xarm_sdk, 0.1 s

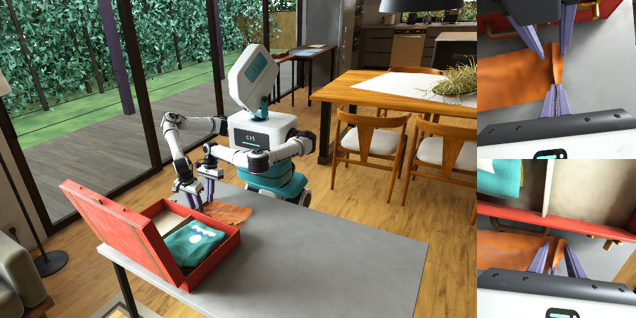R 448 -122 801, -21 -1 -98, 3 -100 0, 40. L 355 -123 796, 21 0 -98, 3 -100 1, 4. Base. Camera 1317 820 1672, -71 -55 -45, -58 81 -7
right.set_servo_cartesian([447.5, -121.7, 801.0, 179.8, 11.9, 1.9])
right.set_gripper_position(263)
left.set_servo_cartesian([355.3, -123.0, 796.3, 179.5, -12.1, 2.1])
left.set_gripper_position(29)
base.move(0.0, 0.0, 0.0)

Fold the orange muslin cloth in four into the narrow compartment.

right.set_servo_cartesian([447.7, -126.3, 801.0, 176.2, 12.0, 2.1])
left.set_servo_cartesian([355.2, -123.0, 793.3, 179.6, -12.0, 2.0])
left.set_gripper_position(39)
base.move(-0.2, 0.0, 0.0)
